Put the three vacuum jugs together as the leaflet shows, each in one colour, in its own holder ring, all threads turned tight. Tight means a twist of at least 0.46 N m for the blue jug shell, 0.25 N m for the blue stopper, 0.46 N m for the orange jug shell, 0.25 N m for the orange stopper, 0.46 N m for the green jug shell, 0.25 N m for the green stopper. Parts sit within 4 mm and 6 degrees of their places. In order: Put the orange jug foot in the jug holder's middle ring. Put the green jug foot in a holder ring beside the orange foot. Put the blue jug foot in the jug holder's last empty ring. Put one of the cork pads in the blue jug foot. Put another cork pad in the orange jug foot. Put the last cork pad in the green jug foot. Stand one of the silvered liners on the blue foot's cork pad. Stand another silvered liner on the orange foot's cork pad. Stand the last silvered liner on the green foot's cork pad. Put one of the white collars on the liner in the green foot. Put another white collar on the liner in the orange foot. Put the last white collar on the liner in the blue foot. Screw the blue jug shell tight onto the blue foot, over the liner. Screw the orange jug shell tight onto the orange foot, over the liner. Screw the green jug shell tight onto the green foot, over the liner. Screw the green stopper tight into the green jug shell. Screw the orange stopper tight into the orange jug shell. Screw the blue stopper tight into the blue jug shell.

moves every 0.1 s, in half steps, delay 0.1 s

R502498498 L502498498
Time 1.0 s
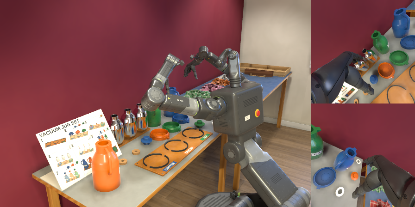C519 R564621747500600500435500576096t515488623i521606624m504606625r487607622l472604602e645617735 L507616642500600500565500424096t515512623i521394624m504394625r487393622l472396602e495603559

R502492498 L502494498
R504482498e506478496 L504482498e496498508
R504468496502500502500e513460491 L504470498502500502500e495490512
R506456496e515448487 L506460496e497478510
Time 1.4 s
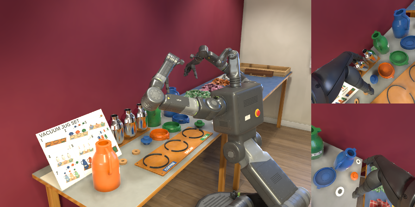C519 R564618747500600500435500576096t515488623i521606624m504606625r487607622l472604602e646615735 L507614642500600500565500424096t515512623i521394624m504394625r487393622l472396602e495603559

R504450496e513440485 L506452496e502466506
R504446498e509436485 L504444498e503462510
R502446500e505442486 L500446500e501464512
R500450502e503444486 L500448500e501464510
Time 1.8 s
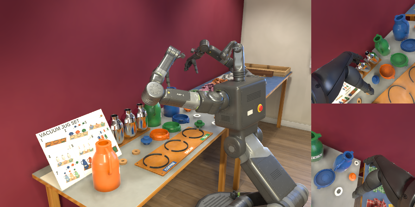C519 R565608746499600501435499576096t515488623i521606624m504606625r487607622l472604602e648603732 L508604642500600501565501424096t515512623i521394624m504394625r487393622l472396602e495596561

R500450500e505444486 L502450500e504460506
R502452498e507444488 L502450498e504460502
R502454498e505448488 L502454498e504462502
R502456500e505448490 L502454500e504462504
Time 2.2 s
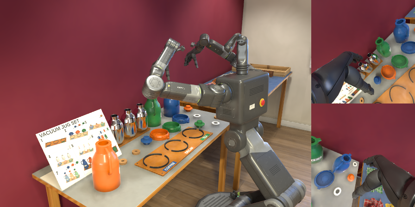C519 R565598746499600501435499576096t515488623i521606624m504606625r487607622l472604602e649591729 L507594642500600501565501424096t515512623i521394624m504394625r487393622l472396602e495589562

R502458500e505452490 L502458502e504462504
R502460500e502454492 L502458502e502466504
R502454500e502450492 L502454500e502464504
R502452500500500500500e502448492 L502452498e502462506
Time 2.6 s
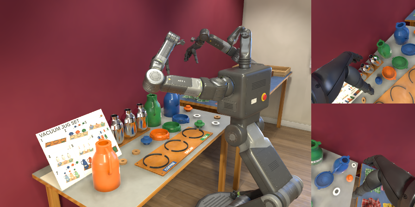C519 R565589747499600500435499576096t515488623i521606624m504606625r487607622l472604602e650581727 L507585642500600501565501424096t515512623i521394624m504394625r487393622l472396602e496581563

R502454500e502448492 L502454498e502462504
R502454500e502450494 L502454500e502462506
R502456500e502450494 L502454500e501464508
R502460500e502454494 L502460500e499470510
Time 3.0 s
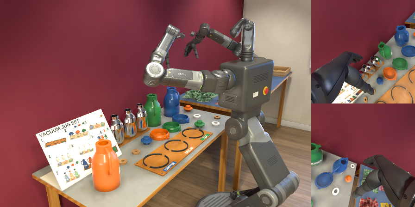C519 R565580747500600500435499576096t515488623i521606624m504606625r487607622l472604602e651570726 L507575642500600501565501424096t515512623i521394624m504394625r487393622l472396602e497573564

R502466500e502460496 L502466500498500500500e499476510
R502470498500500500500e502466498 L502472500e499482510
R504482498e504474500 L502482500500500500500e498490508
Re504486500 Le498500506
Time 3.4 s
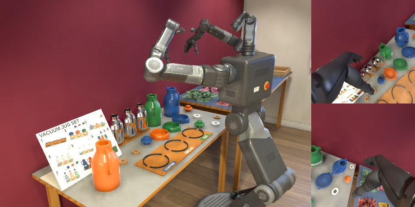C519 R564574747500600500435500576096t515488623i521606624m504606625r487607622l472604602e651561725 L507569642500600500565500424096t515512623i521394624m504394625r487393622l472396602e496568566

R502498500
hold
hold
hold
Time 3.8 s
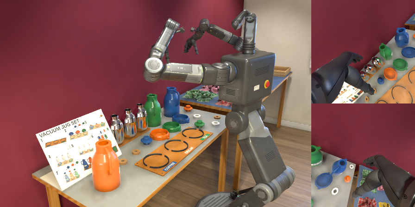C519 R564574747500600500435500576096t515488623i521606624m504606625r487607622l472604602e652560725 L507569643500600500565500424096t515512623i521394624m504394625r487393622l472396602e496568567

L502514502500502500500e501502490
L502536506e501506478
L499566512500506500500e502518470
L497592518500510500500
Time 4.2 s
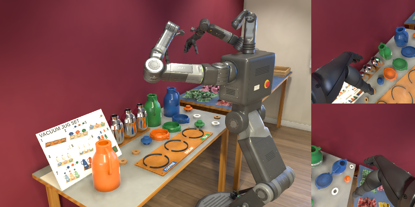C519 R564573747500600500435500576096t515488623i521606624m504606625r487607622l472604602e652560725 L507574644500600500564500423096t515512623i521394624m504394625r487393622l472396602e496568565

L497614522500512500500
L497622524502514500500
L496628526502518500500
L496626526500520500500
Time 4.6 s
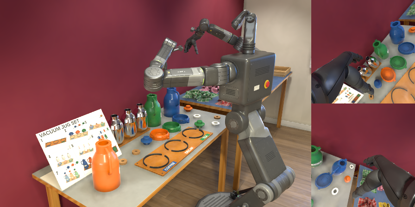C519 R564573747500600500435500576096t515488623i521606624m504606625r487607622l472604602e652560725 L506598649500600500556500417096t515512623i521394624m504394625r487393622l472396602e497577559

L496628526500520500500
L497628524502520500500
L497628524502520500500
L497628522502520500500
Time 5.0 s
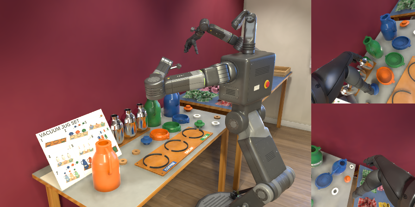C519 R564573747500600500435500576096t515488623i521606624m504606625r487607622l472604602e652560725 L504625654500600500544500410096t515512623i521394624m504394625r487393622l472396602e498588556

L497628520500518500500
L497630518500518500500
L497628516502518500500
L499628512502516500500
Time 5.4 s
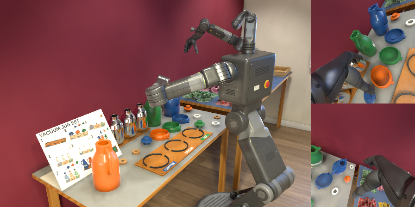C519 R564573747500600500435500576096t515488623i521606624m504606625r487607622l472604602e652560725 L504652658501600499531499405096t515512623i521394624m504394625r487393622l472396602e500598557

L500622508502514502500e511540517
L500608506502510502500
L500580502502506502500
L502554500500504500500
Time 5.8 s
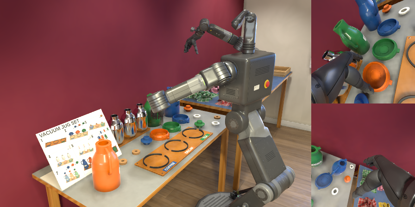C519 R564573747500600500435500576096t515488623i521606624m504606625r487607622l472604602e652559725 L503677660501600500522500403096t515512623i521394624m504394625r487393622l472396602e502606560

L502526500
hold
hold
L500496500
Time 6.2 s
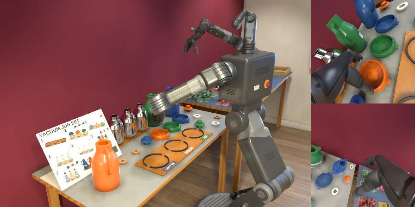C519 R564573747500600500435500576096t515488623i521606624m504606625r487607622l472604602e652560725 L503682660500600500521500402096t515512623i521394624m504394625r487393622l472396602e503610561

hold
Lt500501500i500498500
Lt500507497i500492496m500495498r500498499
Lt498514492i500486492m500487492r500491495l500495497
Lt500520488i500480487m500484489r500485491l499491494
Lt500517487i500481485m500485488r500484489l498484486
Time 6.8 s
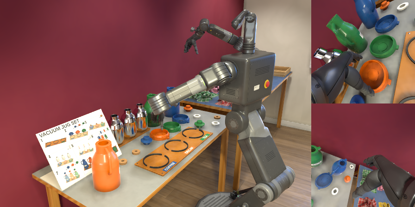C519 R564573747500600500435500576096t515488623i521606624m504606625r487607622l472604602e652560725 L503682660500600500521500402096t515518620i521390622m504389623r487390620l472395602e503610561

Lt500511490i500489490r500485488l498484484
Lt500504495i500494494m500492494
Lt500502497m500495496r500494495
Lt501501499i500499498r500498498l499497496
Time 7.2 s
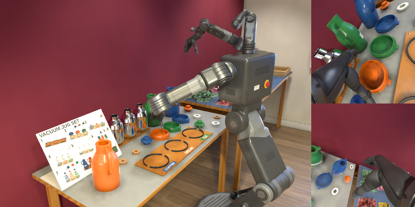C519 R564573747500600500435500576096t515488623i521606624m504606625r487607622l472604602e652560725 L503682660500600500521500402096t515536607i521371609m504373611r487371606l471379588e503610561

L502506498t500495505i500506505m500505504r500505504l501502502
L500518500t500495505m500504504
L500532500m500504504r500505504l500501501
L498542500t500497502m500501500r500502502
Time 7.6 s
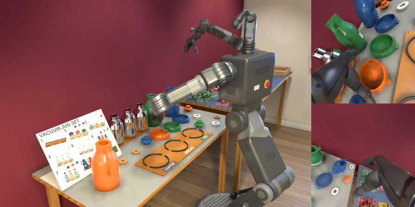C519 R564573747500600500435500576096t515488623i521606624m504606625r487607622l472604602e652560725 L503684660501600500521500402096t515533610i521375611m504374612r487373608l471381591e504610562

L498548500t500492505i500506503m500503501
L498546498502500502500t500499501i500501500m501500500
L500538500t500496502i500504501m500502501
L500530498t500503498i500497498m500500501
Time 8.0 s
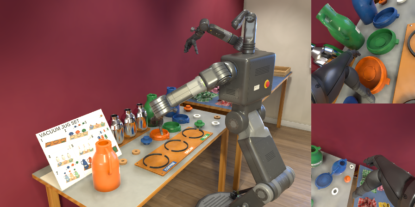C519 R564573747500600500435500576096t515488623i521606624m504606625r487607622l472604602e652560725 L502693660500600500521500402096t515527614i521380614m504376613r487375610l471382591e505615564

L500518500
L502508498i500497499
hold
hold
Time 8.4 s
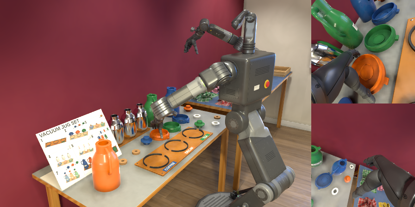C519 R564573747500600500435500576096t515488623i521606624m504606625r487607622l472604602e652560725 L502698660500600500521500402096t515529612i521377613m504376614r487375610l471382591e507617565

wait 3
L502496500
hold
hold
L502496498
hold
hold
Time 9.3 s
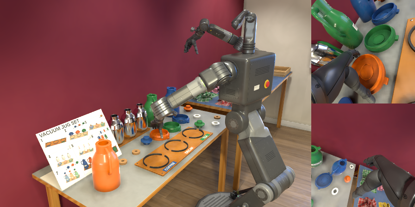C519 R564573747500600500435500576096t515488623i521606624m504606625r487607622l472604602e652560725 L502698660500600500521500402096t515530612i521377613m504376614r487375610l471381591e507617565

Lt500497502i500505504m500505504r500505504l501505505
hold
Lt500497502i500506504m500505504r500505504l501505505
Lt500498502i500506504m500505504r500506504l500505504
Lt500498502i500506504m500505504r500506504l500505504
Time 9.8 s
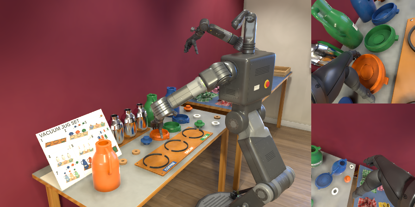C519 R564573747500600500435500576096t515488623i521606624m504606625r487607622l472604602e652560725 L502698660500600500521500402096t515527614i521382617m504381618r488380614l472387596e507617565

Lt500497502i500501500m500506503r500506504l500504503
Lt500496502i500499499m500506503r500506503l500504503
Lt500495502m500506503r500506503l500507504
Lt500498501m500506503r500506503l500506504
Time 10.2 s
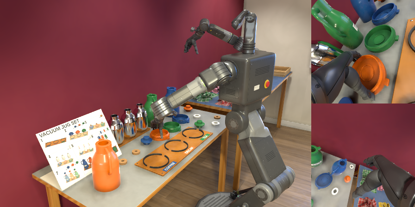C519 R564573747500600500435500576096t515488623i521606624m504606625r487607622l472604602e652560725 L502698660500600501521501402096t515523617i521385618m504386621r488388619l472392600e507617565

Lt500501499m500507503
Lm500508503r500504501
Lr500505500l500502501
Lm500508502r500505500l500503502
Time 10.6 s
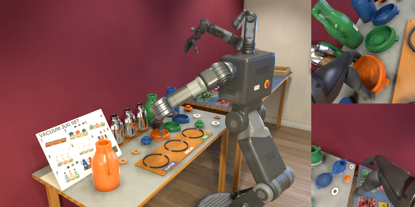C519 R564573747500600500435500576096t515488623i521606624m504606625r487607622l472604602e652560725 L502697660500600501521501402096t515523617i521384618m504388623r488393621l472398604e507617564

Lr500500501
Lr500499501l500502501
Ll500504502
Ll500505502
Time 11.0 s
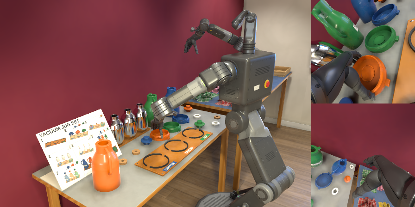C519 R564573747500600500435500576096t515488623i521606624m504606625r487607622l472604602e652560725 L502697660500600502521502402096t516524616i521384618m504389624r487394622l472402606e507617564

Lr500499500
Lm500503501l500503501
Lt500486505i500507503m500507501l500488494
Lt501470508i500516505m500512501r500502500
Lt502457508i499522506m500517502r500504501
Lm500519502r501506501
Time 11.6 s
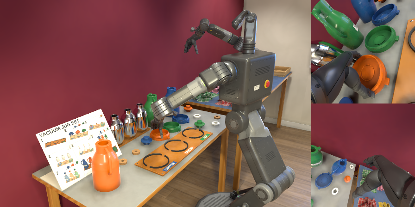C519 R564573747500600500435500576096t515488623i521606624m504606625r487607622l472604602e652560725 L502697660500600501521501402096t517518619i521387619m504388623r487392622l472398603e507617564

Lt499462505r501507502
Li499521505
hold
L504502500
hold
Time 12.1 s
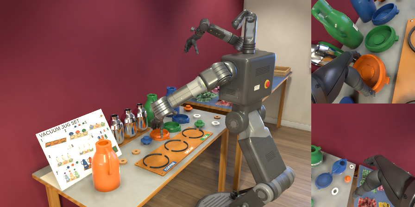C519 R564573747500600500435500576096t515488623i521606624m504606625r487607622l472604602e652560725 L502697660500600500521500402096t517517621i521387619m503387623r487393622l472395602e506616565

L502502500t498463504m501520503
L502500498
hold
L502498500
hold
Lt497464504i500522506
hold
L502498500
Lt496465504m501521503r502507502
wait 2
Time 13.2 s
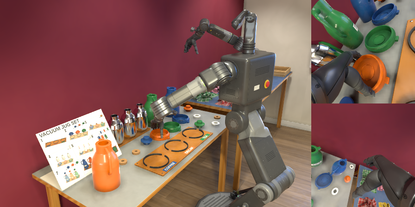C519 R564573747500600500435500576096t515488623i521606624m504606625r487607622l472604602e652560725 L502697660500600500521500402096t516517621i522387619m504387623r487392622l472395602e506616565

L502486498
L502474498500502500500
L504454494502508500500t496466504r501508502
L511444485502516500500
L522446465500532500500
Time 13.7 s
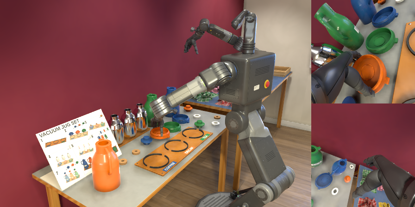C519 R564573747500600500435500576096t515488623i521606624m504606625r487607622l472604602e652560725 L503692659500600500519500402096t516517621i522387619m504387623r487392622l472395602e505614563

L533456448500548500500
L538466442500558500500
L538472442500562500500t497467504
L535476446500564500500
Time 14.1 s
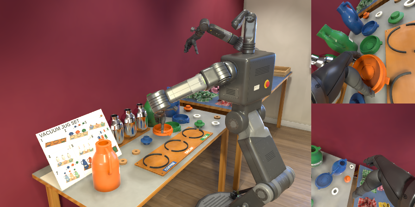C519 R564573747500600500435500576096t515488623i521606624m504606625r487607622l472604602e652560725 L508683650500600500488500401096t516517621i522387619m504387623r487392622l472395602e502604555

L535480448500564500500
L533482452500564498500
L535482450498564498500t497468504i498522506m501522503r501509502
L535484448498564500500
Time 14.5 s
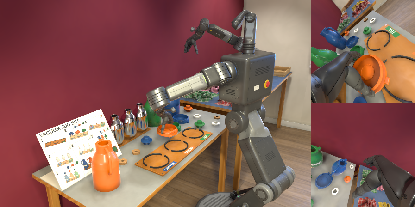C519 R564573747500600500435500576096t515488623i521606624m504606625r487607622l472604602e652560725 L515679640499600501446500416096t516517621i522387619m504387623r487392622l472395602e502599550

L535486446500564500500
L536492444500562500500e498492498
L538498444498558498500
L535510450498550500500t497469504i498522505
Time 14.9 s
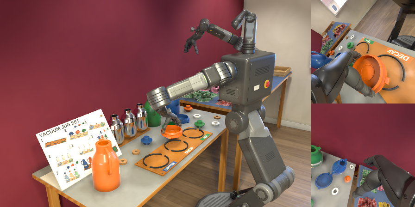C519 R564573747500600500435500576096t515488623i521606624m504606625r487607622l472604602e652560725 L522677629499600501415500448096t516517621i521387620m504387623r487393622l472395602e502598548

L531520456498542500500
L520526471500530500500
L511524487500520500500
L504514496
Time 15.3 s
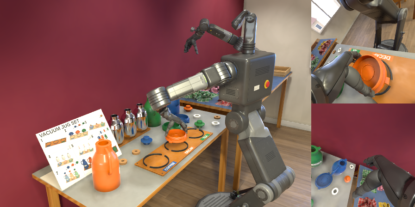C519 R564573747500600500435500576096t515488623i521606624m504606625r487607622l472604602e652560725 L528681620500600501403500476096t516517621i521387620m504387623r487393622l472395602e502599549

L502504498
hold
hold
hold
hold
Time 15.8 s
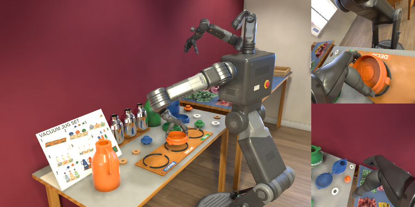C519 R564573747500600500435500576096t515488623i521606624m504606625r487607622l472604602e652560725 L528683620500600500402500480096t516517621i521387620m504387623r487393622l472395602e502600550

hold
L502508500498500500500
L502522502498502500500
L500532504498502500500
L500536504498502500500i498523505m501522503r502510502
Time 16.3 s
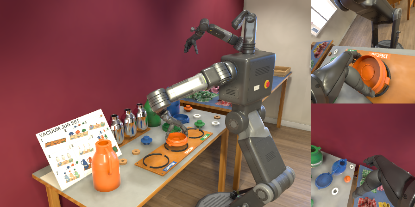C519 R564573747500600500435500576096t515488623i521606624m504606625r487607622l472604602e652560725 L528686620500600499402500480096t516517621i521387620m504387623r487393622l472395602e503602551

L500534502
L502530500
L502522500
L502514498
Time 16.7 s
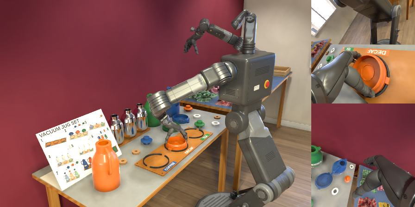C519 R564573747500600500435500576096t515488623i521606624m504606625r487607622l472604602e652560725 L528693620500600498402500481096t516518621i521387620m504388624r487393622l472395602e503606554

L502506498
hold
hold
hold
Lt498476505i499517505m501517503r502507502
